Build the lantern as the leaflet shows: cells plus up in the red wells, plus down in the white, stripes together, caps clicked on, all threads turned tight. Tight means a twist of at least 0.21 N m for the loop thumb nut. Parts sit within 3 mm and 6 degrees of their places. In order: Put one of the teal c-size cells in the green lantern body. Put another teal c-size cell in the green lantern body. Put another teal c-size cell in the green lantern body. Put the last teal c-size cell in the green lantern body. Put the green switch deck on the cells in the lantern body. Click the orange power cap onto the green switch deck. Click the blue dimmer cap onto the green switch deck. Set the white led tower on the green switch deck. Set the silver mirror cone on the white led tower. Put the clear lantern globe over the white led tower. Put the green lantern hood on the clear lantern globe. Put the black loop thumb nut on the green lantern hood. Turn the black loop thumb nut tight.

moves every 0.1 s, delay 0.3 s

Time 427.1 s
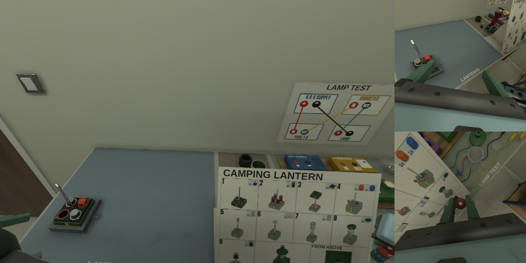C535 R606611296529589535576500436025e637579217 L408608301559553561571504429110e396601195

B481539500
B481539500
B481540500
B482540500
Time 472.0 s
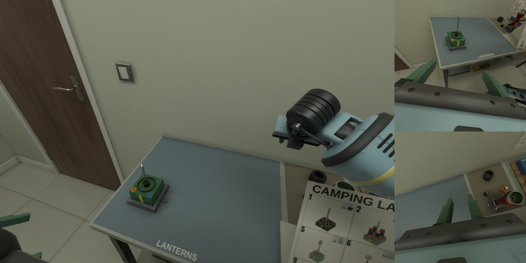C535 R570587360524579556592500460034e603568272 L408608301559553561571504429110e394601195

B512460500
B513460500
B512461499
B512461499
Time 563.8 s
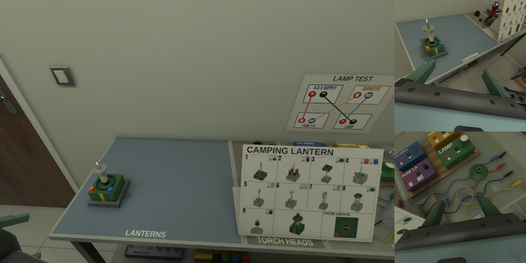C535 R663623332525578557591500459076e635573225 L408608300559553561571504429110e394600195

R502512506
R505524512
R505530514
R506527512
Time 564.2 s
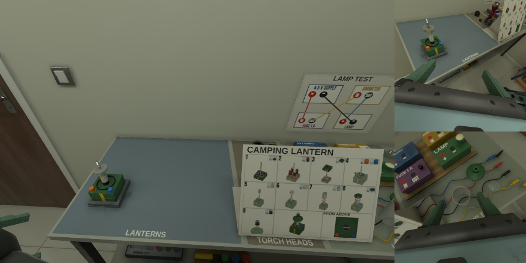C535 R666625332527578557590500457076e635574225 L408608300559553561571504429110e394601195

R504524507
R502519504
R500510502
R500503500
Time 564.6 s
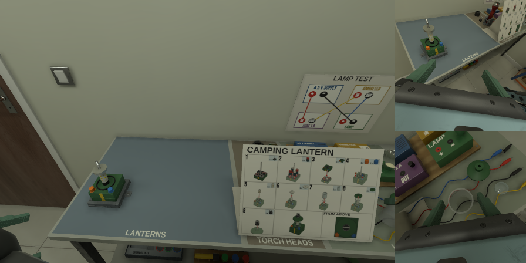C535 R668637337527578556591500458076e630579233 L408608300559553561571503429110e394600195

R500500500
R500500500500500500477
hold
hold
R500500500
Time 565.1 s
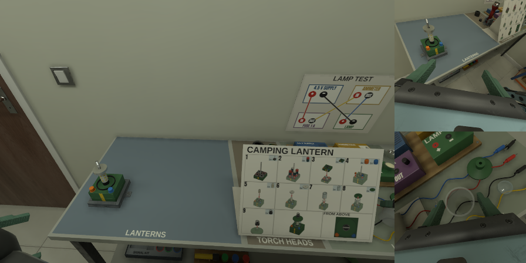C535 R668641338527578556590500457076e628581236 L408608300559553561571504429110e394601195

hold
hold
R498489498500499500495
R493478495500498500500
R481475486500495500500e516486472
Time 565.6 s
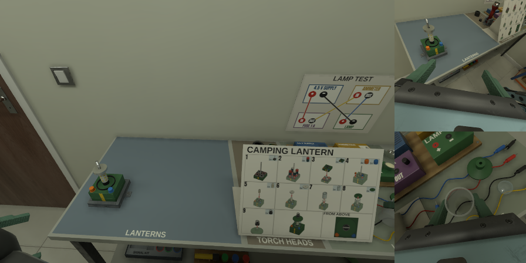C535 R668641338527578556590500457057e628581236 L408608300559553561571504429110e394601195

R467480476500492501500
R460481469500489501500
R456480467500488501500
R454479466500488501500
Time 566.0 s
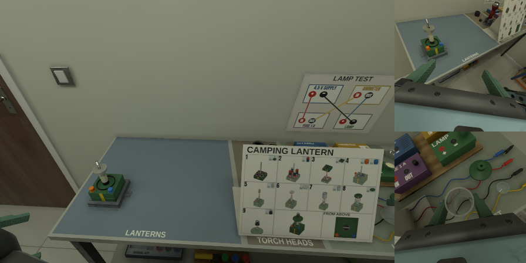C535 R664634335525578558592499461057e632578229 L408608300559553561571504429110e394601195

R453479466500488500500
R453479466499487500500
R453479466499487501500
R452479471500487501500
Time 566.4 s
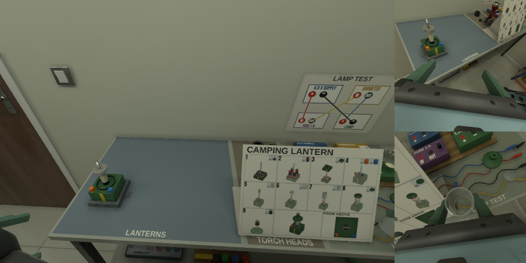C535 R645625321515578561597500476057e639571211 L408608300559553561571504429110e394601195

R451479477500488501500
R450479487500488500500
R449479497500487500500
R447479507499487501500e500508523
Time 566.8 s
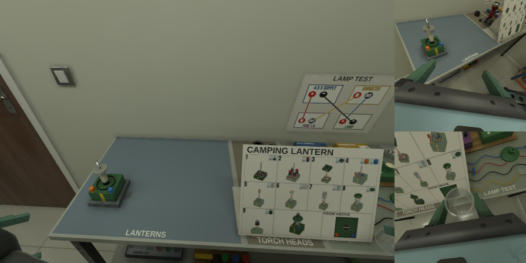C535 R625615306503578563600500495057e641562197 L408608300559553561571504429110e394601195

R446479515499488501500e499513536
R445478520500488500500
R445479521500488500500
R445478522501488500500
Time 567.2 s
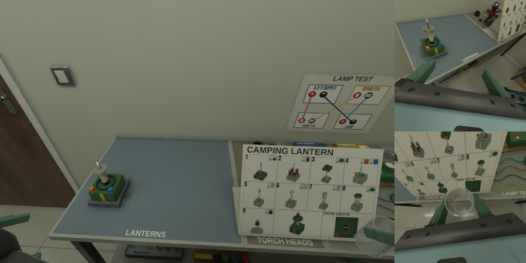C535 R602606304491578562599500514057e641562200 L408608300559553561571504429110e394601195

R446479521500488501500
R447479520500488501500e482503552
R449480520500489500500e479499550
R459483516501491500500e481498540
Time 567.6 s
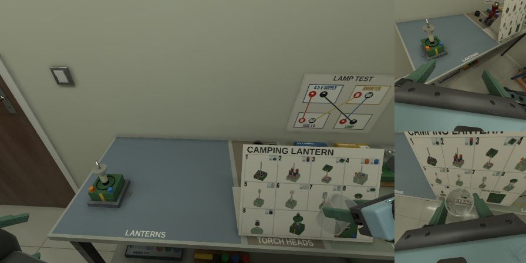C535 R578596312480578559595500532057e637569221 L408607300559553561571504429110e394600194

R471489510500494500500
R485494505500496501500
hold
R500500500
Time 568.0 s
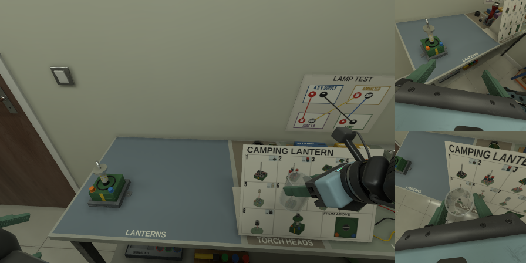C535 R557588320471578555588500547057e629570242 L408608300559553561571504429110e394601195

hold
hold
B500500504
B500500513
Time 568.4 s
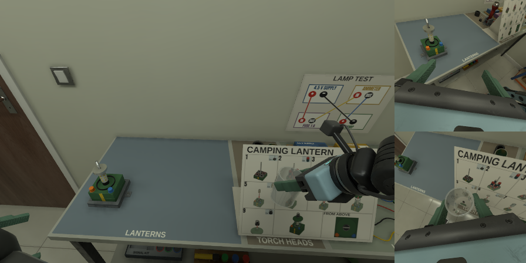C535 R553586322468578554587501550057e627569246 L408608300559553561571504429110e394600195

B500501524
B500501535
B500501546
B500501555
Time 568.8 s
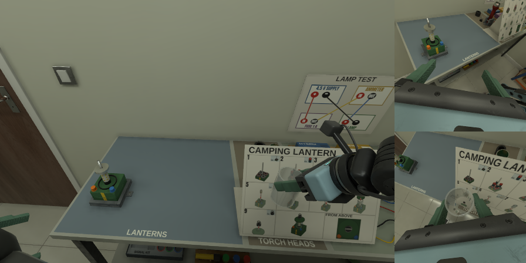C535 R553587322468578554587501550057e627569246 L408608300559553561571504429110e394600194

B500501562
B500502568
B500502573
B500502576
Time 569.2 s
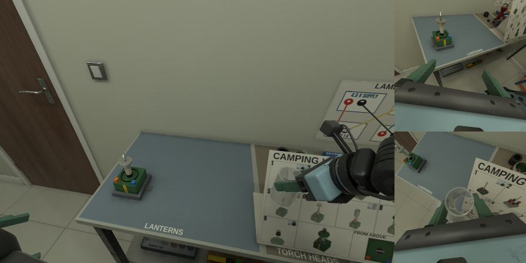C535 R553587322468578554587501550057e627570246 L408608300559553561571504429110e394600194

B500501577
B500501576
B500502573
B500502569
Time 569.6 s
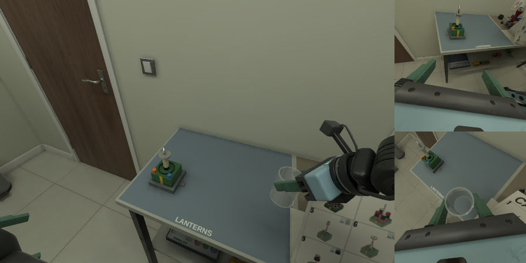C535 R553587322468578554587501550057e627569246 L408608300559553561571503429110e394600194

B500501564
B500501557
B500501548
B500501538
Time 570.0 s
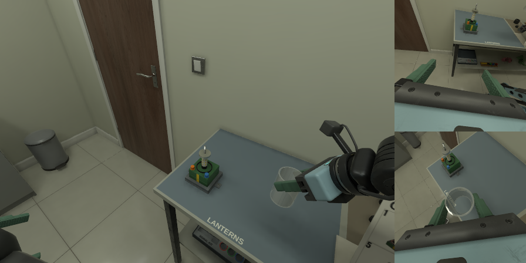C535 R553587322468578554587501550057e627569246 L408608300559553561571504429110e394600194

B500501527
B500500516
hold
hold
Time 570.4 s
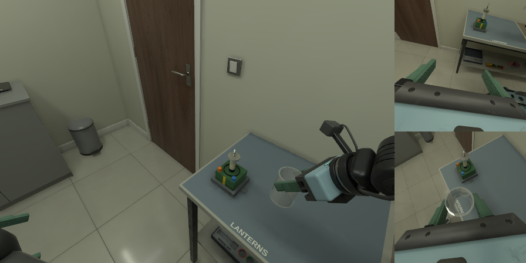C535 R553587322468578554587501550057e627569246 L408608300559553561571504429110e394600195

hold
hold
R493501510
R487503521
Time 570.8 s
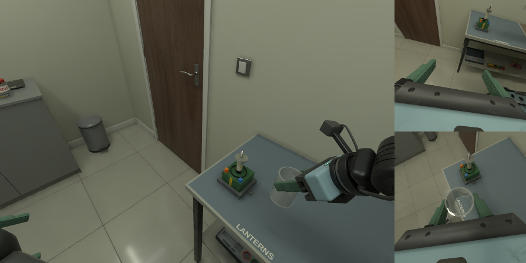C535 R553587322468578554587501550057e627570246 L408608300559553561571504429110e394600195

R480505534
R475507542
R472507546500499499500
R471506546
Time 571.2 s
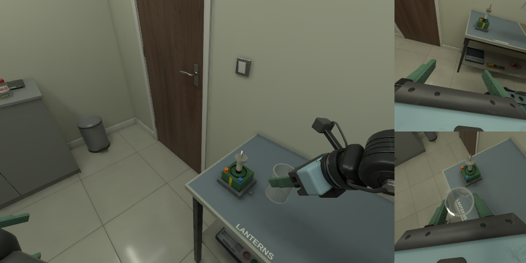C535 R550587326468578554587501550057e624570250 L408608300559553561571504429110e394600195

R472506545
R475506541
R481504531501500500500
R488502520
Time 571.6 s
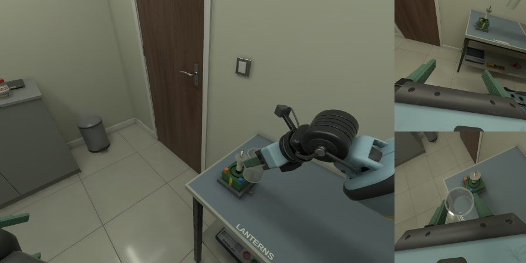C535 R538590345468579553586501551057e610571266 L408608300559553561571504429110e394600194

R495501510
R499500503501500500500
hold
hold
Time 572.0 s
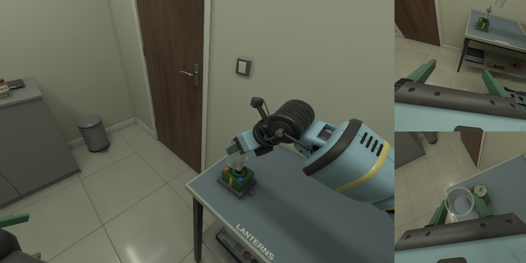C535 R529592359468578553586500551057e597569274 L408608300559553561571504429110e394600194

hold
hold
hold
R501500500
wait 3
R508500512
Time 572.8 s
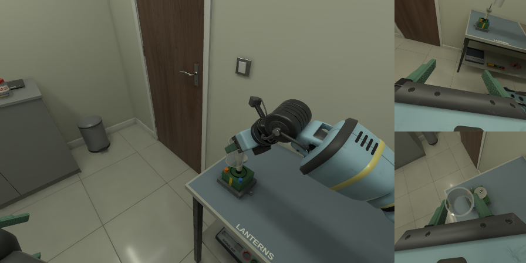C535 R529592360468578554586500551057e597569275 L408608300559553561571504429110e394600195

R516500526
R522500537
R524504540500500500500
R516514526
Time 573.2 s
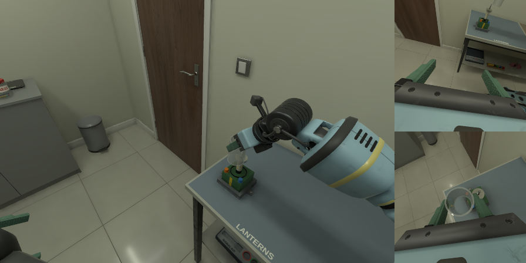C535 R532592364468578554586500551057e596569275 L408608300559553561571504429110e394600195

R507525510
R502527501
R500520500
R500514500
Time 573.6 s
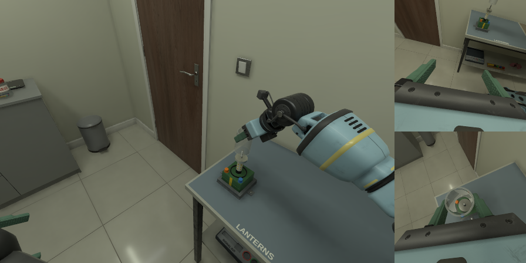C535 R539597377468578553586500551057e590566278 L408608300559553561571504429110e394600194

R499509500
hold
R500501500
hold
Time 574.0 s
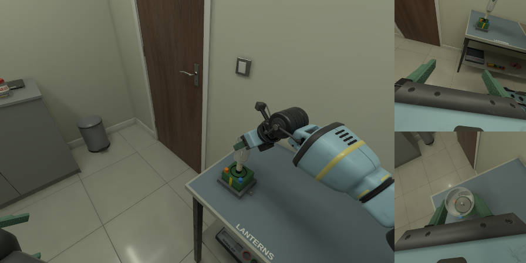C535 R540605377468578554586500551057e589571278 L408608300559553561571504429110e394600194

hold
R500512499
R500525499
R500533500
R500532500
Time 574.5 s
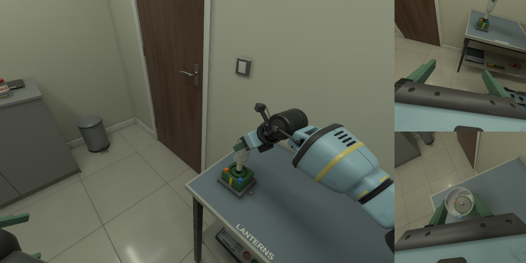C535 R540605377468578554586500551057e589571278 L408608300559553561571504429110e394600194

R500526500
R501517500
R500511500
R500511499
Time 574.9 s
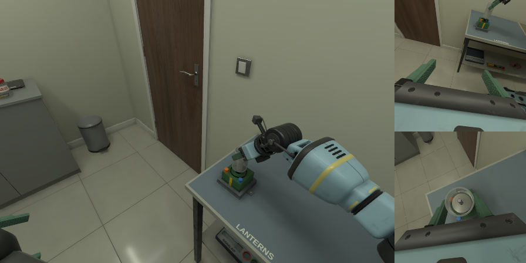C535 R539618377468578554586500551057e587577276 L408608300559553561571504429110e394600194

hold
hold
R500503500
hold
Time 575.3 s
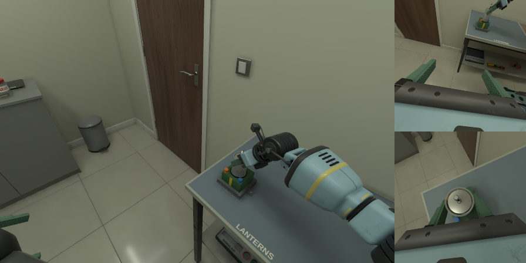C535 R540624377468578554586500551057e586580276 L408608300559553561571504429110e394600195

R500503500499500500511
R500502500
R500501500
hold
hold
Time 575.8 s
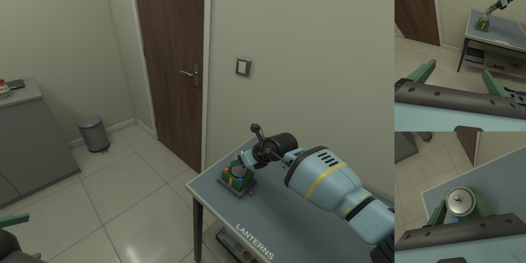C535 R540624377469578554586500551068e586579276 L408608300559553561571504429110e394600195

R500499499
hold
hold
hold
